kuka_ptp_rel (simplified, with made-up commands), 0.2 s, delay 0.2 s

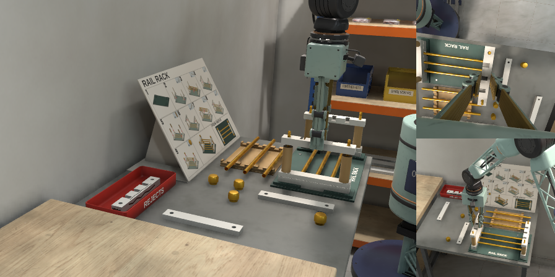R joints 9 26 112 0 42 60, 692 -106 944, 0 0 -100, 94 35 0, 27. Torso joints 14. Base. Camera 1700 452 1316, -69 -65 -32, -69 72 3

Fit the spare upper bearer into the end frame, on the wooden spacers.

PTP_REL {A1 0.00, A2 0.06, A3 0.12, A4 0.01, A5 -0.20, A6 0.00}
GRIP(15.1)
